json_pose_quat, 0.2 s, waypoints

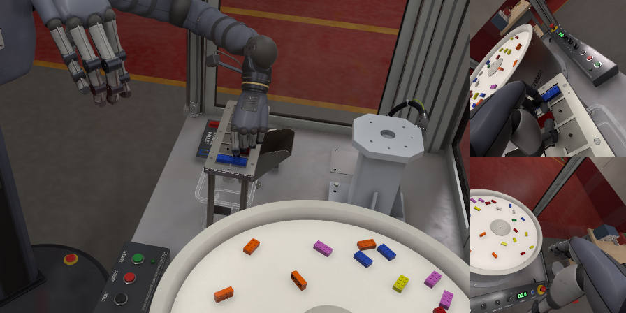R 611 -11 1379, 0 0 -100, 100 0 0, 96, tips 15 -12 123, 21 106 124, 4 106 125, -13 107 122, -28 104 102. L 477 392 971, 3 -4 -100, -60 80 -5, 4, tips 18 -33 107, 18 -59 108, 7 -46 62, -10 -43 55, -22 -42 50. Base. Camera 1146 -297 1721, -55 56 -62, 68 73 6
{"right": {"position": [0.611, -0.011, 1.379], "rotation": [0.000, -0.707, -0.707, 0.000], "gripper": 0.096, "thumb": [0.015, -0.012, 0.123], "index": [0.021, 0.106, 0.124], "middle": [0.004, 0.106, 0.125], "ring": [-0.013, 0.107, 0.122], "little": [-0.028, 0.104, 0.102]}, "left": {"position": [0.477, 0.392, 0.971], "rotation": [0.006, -0.316, 0.949, -0.023], "gripper": 0.004, "thumb": [0.018, -0.033, 0.107], "index": [0.018, -0.059, 0.108], "middle": [0.007, -0.046, 0.062], "ring": [-0.010, -0.043, 0.055], "little": [-0.022, -0.042, 0.050]}, "base": [0.000, 0.000, 0.000]}

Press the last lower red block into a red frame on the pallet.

{"left": {"position": [0.477, 0.393, 0.975], "rotation": [-0.001, -0.315, 0.949, -0.006], "gripper": 0.000, "thumb": [0.021, -0.054, 0.093], "index": [0.023, -0.039, 0.093], "middle": [0.007, -0.045, 0.063]}}
